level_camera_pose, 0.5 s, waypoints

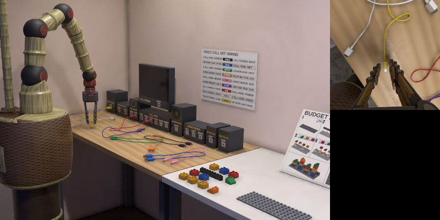R -450 599 2435, 1 100 -1, 97 0 24, 27. Base. Camera 1451, 0 21 98, 100 0 0
R388650859501600499597500524027 B500500500

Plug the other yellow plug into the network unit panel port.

R388656859501600498597500523000
